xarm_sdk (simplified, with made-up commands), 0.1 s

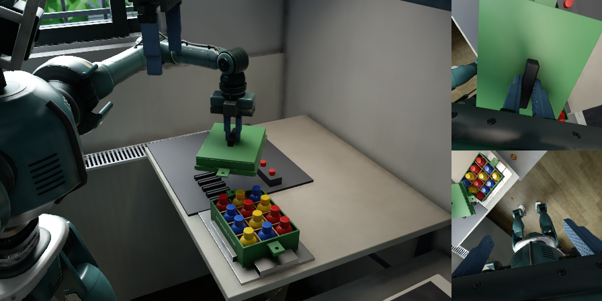R 351 -25 1410, 0 0 -100, 0 -100 0, 110. L 410 361 1071, 0 1 -100, 100 -9 0, 16. Base. Camera 529 -637 1597, -12 86 -49, 99 13 -1
right.set_servo_cartesian([351.3, -25.0, 1410.0, -180.0, 0.0, 0.0])
right.set_gripper_position(850)
left.set_servo_cartesian([410.2, 361.2, 1070.8, 180.0, -0.3, 85.1])
left.set_gripper_position(125)
base.move(0.0, 0.0, 0.0)

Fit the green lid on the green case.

right.set_servo_cartesian([351.3, -25.2, 1409.9, -180.0, 0.0, 0.0])
left.set_servo_cartesian([427.3, 322.5, 1071.8, 179.9, 0.4, 94.1])
left.set_gripper_position(90)
base.move(-0.2, -0.1, 0.0)
